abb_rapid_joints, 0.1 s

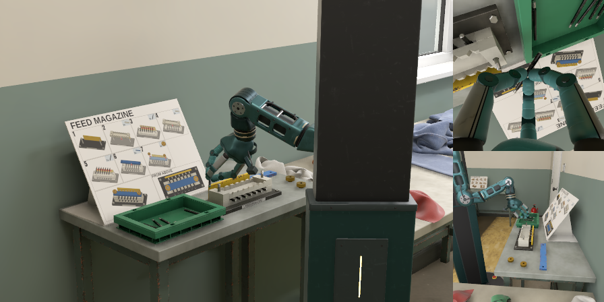R joints -69 -1 116 -16 -109 -28, 241 352 110, 20 63 -75, -19 77 60, 3, tips 0 -11 152, 8 5 151, -8 5 150. Torso joints 836. Base. Camera -1674 256 707, 96 3 -27, 3 -100 0
MoveAbsJ [-68.8,-1.3,115.9,-16.2,-108.7,-28.5], vmax, fine, tool0;
g_MoveTo 3.3;
Set_thumb [0.0,-11.3,151.7];
Set_index [7.9,4.6,150.6];
Set_middle [-8.2,4.7,150.4];
Set_torso [836.0];
Set_base [0.0,0.0,0.0];

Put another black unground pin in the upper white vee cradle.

MoveAbsJ [-67.0,-0.2,115.9,-23.8,-108.4,-49.3], vmax, fine, tool0;
g_MoveTo 0.0;
Set_thumb [0.0,-6.8,149.7];
Set_index [5.0,2.8,149.0];
Set_middle [-5.5,3.0,148.9];
